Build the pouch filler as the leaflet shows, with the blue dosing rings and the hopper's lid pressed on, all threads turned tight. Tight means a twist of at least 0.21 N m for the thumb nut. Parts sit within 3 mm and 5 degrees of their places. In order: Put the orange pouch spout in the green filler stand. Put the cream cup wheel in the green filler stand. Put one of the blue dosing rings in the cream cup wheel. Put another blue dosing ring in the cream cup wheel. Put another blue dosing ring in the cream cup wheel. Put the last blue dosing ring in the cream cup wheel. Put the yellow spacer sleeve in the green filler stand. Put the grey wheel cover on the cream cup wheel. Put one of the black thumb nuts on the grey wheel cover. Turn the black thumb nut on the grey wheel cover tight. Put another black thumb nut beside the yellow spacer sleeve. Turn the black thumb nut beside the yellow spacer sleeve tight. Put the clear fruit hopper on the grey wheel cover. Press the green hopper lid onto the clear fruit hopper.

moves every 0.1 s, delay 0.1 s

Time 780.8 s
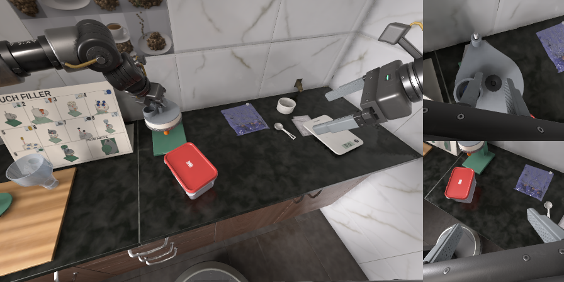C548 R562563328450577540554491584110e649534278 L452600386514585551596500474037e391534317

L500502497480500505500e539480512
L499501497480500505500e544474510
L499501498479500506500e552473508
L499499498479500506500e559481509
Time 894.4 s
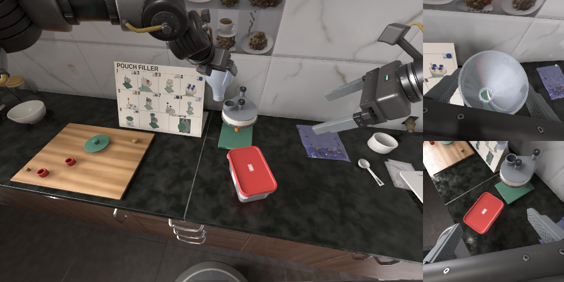C548 R562563328450577540554491584110e649534278 L510568390537565566588499453098e426511320

L520509501
L508508500
L501504500
L500502499
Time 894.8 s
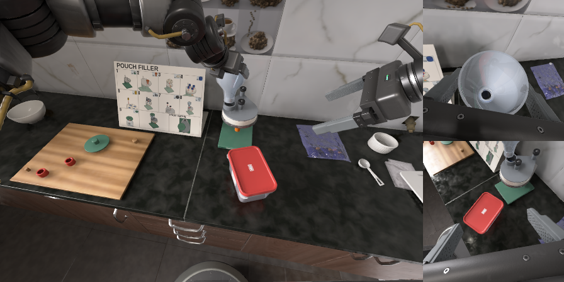C548 R563563328450577540554491584110e649534278 L517571390539565565586498450098e434513321

hold
hold
hold
L500500501
L500502502
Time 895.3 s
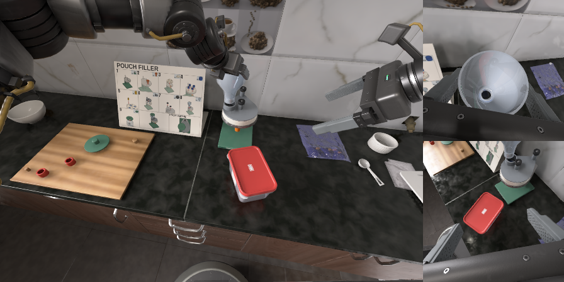C548 R562563328450577540554491584110e649534278 L517572390539565565586498450098e434513322

L501504503
L502505503
L502504503500501501500
L502504503
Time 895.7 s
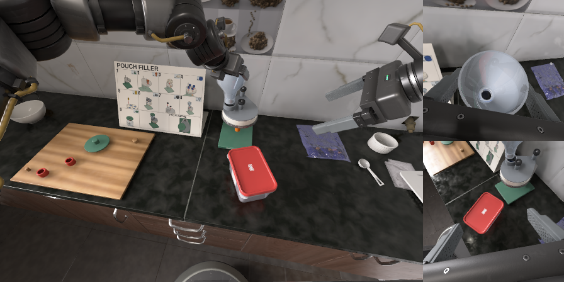C548 R563563328450577540554491584110e649534278 L518573391539565565586498450098e435515322

L502504503
L502505503
L502505503
L502505503
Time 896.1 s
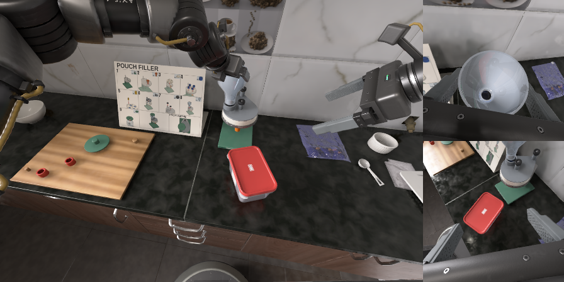C548 R563563328450577540554491584110e649534278 L519575392539566564586499449098e436516323

L501505502
L500505501
L500506500
L500506499
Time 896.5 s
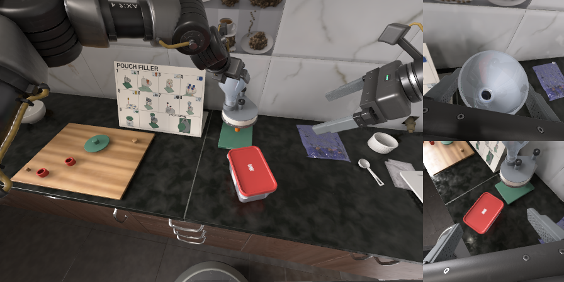C548 R563563328450577540554491584110e649534278 L519577393539566564586499449098e437517323

L500507499
L500506499
L500507500
L500506500
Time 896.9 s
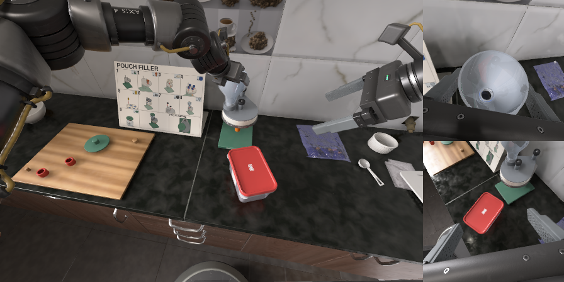C548 R563563328450577540554491584110e649534278 L519580393539566565586499449098e437519324

L500506500
L500504499
hold
hold
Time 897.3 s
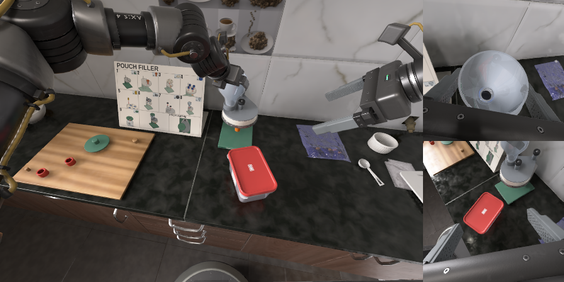C548 R563563328450577540554491584110e649534278 L519582393539566565586499449098e437520325

hold
L500500500499500500512
hold
hold
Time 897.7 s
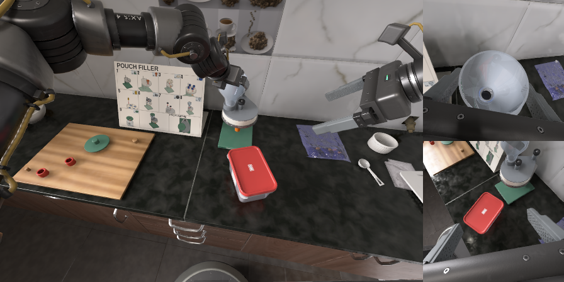C548 R563563328450577540554491584110e649534278 L519582393539566565586499449107e437520325

hold
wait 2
L499496500
L499492500
L500486500
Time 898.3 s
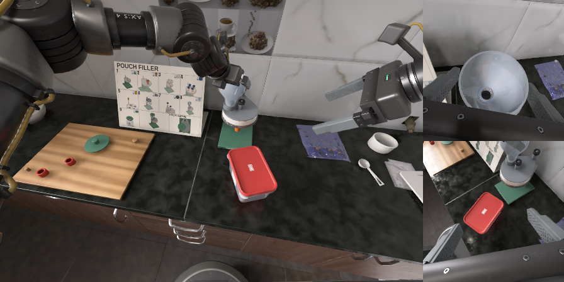C548 R563563328450577540554491584110e649534278 L519581393539566564586499449110e437520325

L499481500
L496474499500499500500
L490468499501498500460
L474468497501495500460
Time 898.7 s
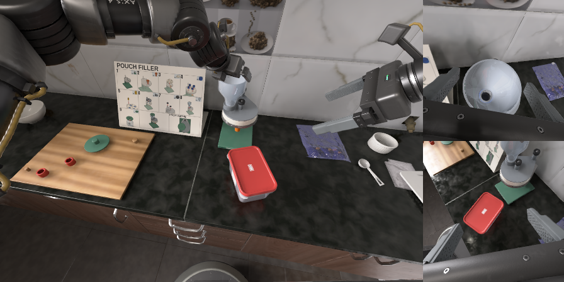C548 R563563328450577540554491584110e649534278 L519573393539566565586499450110e436516323

L456472496500492500460
L443479495500490500460e461480487
L438483495500489500460e459482486
L437491494500488500468e459487486
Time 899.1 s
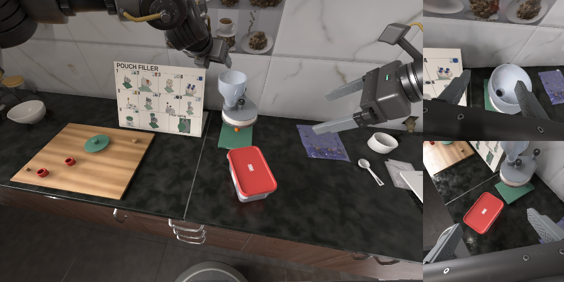C548 R563563328450577540553491584110e649534278 L502563391532565569591499459069e427509319

L437498494500488500500e459494488
L438510494500488500500e461501490
L440519495500488500500e463506492
L442527495499488500500
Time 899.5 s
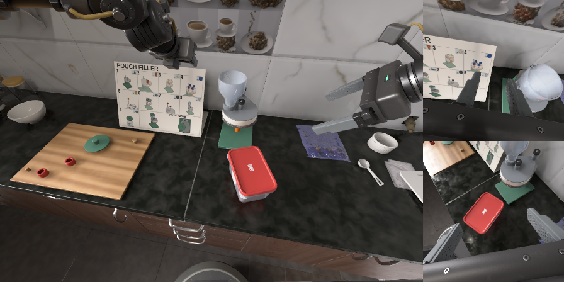C548 R563563328450577540553491584110e649534278 L478564389521565573596499473044e410506314

L443530495499488500500
L444531495500489501500
L445531495500489501500
L445531494500488500500e471516492
